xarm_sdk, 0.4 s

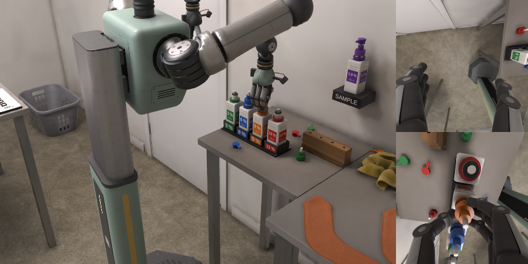R 496 -29 1025, 0 0 -100, -91 -42 0, 30, tips 0 -20 144, 23 17 145, 0 28 147, -23 16 145. L 442 428 1157, 0 0 -100, 0 -100 0, 126, tips 0 76 145, 23 -74 147, 0 -74 147, -23 -74 147. Base. Camera -411 -1212 1720, 41 78 -48, 88 -48 -3
right.set_servo_cartesian([495.9, -28.7, 1025.2, -179.9, 0.2, -65.5])
right.set_gripper_position(204)
right.move_thumb(0.0, -20.3, 144.1)
right.move_index(23.0, 17.1, 145.1)
right.move_middle(0.0, 27.6, 147.4)
right.move_ring(-23.0, 15.5, 145.2)
left.set_servo_cartesian([442.3, 428.0, 1157.2, 179.9, 0.1, 0.0])
left.set_gripper_position(850)
left.move_thumb(0.0, 75.7, 144.9)
left.move_index(23.0, -74.1, 146.5)
left.move_middle(0.0, -74.1, 146.5)
left.move_ring(-23.0, -74.1, 146.5)
base.move(0.0, 0.0, 0.0)

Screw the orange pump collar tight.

right.set_servo_cartesian([495.5, -29.5, 1024.0, -180.1, 0.1, -116.0])
right.set_gripper_position(109)
right.move_thumb(0.0, -20.9, 144.4)
right.move_index(23.0, 21.1, 146.1)
right.move_middle(0.0, 19.6, 145.3)
right.move_ring(-23.0, 20.7, 146.4)
left.set_servo_cartesian([442.0, 427.9, 1157.1, 180.0, 0.1, 0.0])
